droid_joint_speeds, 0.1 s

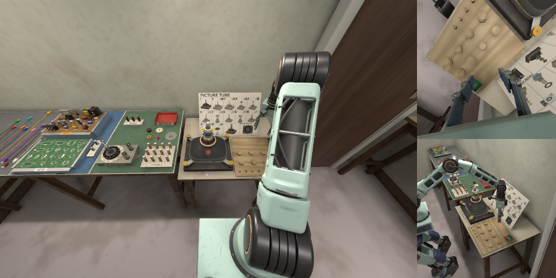R joints 12 48 -10 77 9 57 7, 592 -192 161, -1 0 -100, 53 85 0, 69. Torso joints 327. Base. Camera -2 135 752, 66 0 -75, 0 -100 0

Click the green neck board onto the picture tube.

[0.45, 0.45, 0.30, -0.51, -0.25, 0.03, -1.35, 0.50, 0.000, 0.000, 0.000, 0.00]
